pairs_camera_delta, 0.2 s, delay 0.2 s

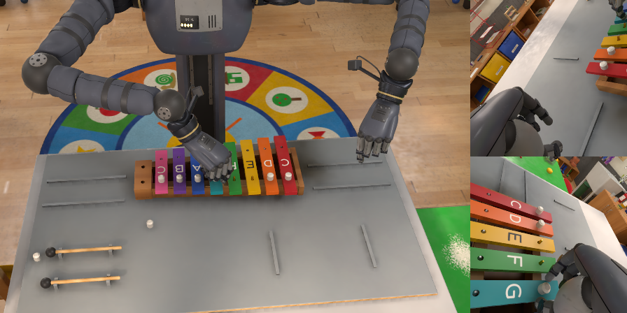R -48 47 1405, -1 71 71, 91 30 -29, 14, tips 15 27 124, 15 68 125, 7 44 67, -10 40 60, -22 41 54. L 307 -10 1376, -1 70 71, 49 -62 62, 14, tips 15 -27 124, 15 -68 126, 6 -43 74, -10 -40 66, -22 -39 59. Camera 1104, 1 -71 -71

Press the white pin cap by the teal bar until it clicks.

R: position x=+2 y=-8 z=-8 rotation rx=+0.3 ry=-0.2 rz=+0.2 grip=-1 thumb thumb_x=+0 thumb_y=+0 thumb_z=+0 index index_x=+0 index_y=-1 index_z=+0 middle middle_x=+0 middle_y=+0 middle_z=+5 ring ring_x=+0 ring_y=+0 ring_z=+3 little little_x=+0 little_y=-1 little_z=+5 | L: position x=+0 y=+0 z=+0 thumb thumb_x=+0 thumb_y=+0 thumb_z=+0 index index_x=+0 index_y=+0 index_z=+0 middle middle_x=+0 middle_y=+0 middle_z=+0 ring ring_x=+0 ring_y=+0 ring_z=+0 little little_x=+0 little_y=+0 little_z=-1
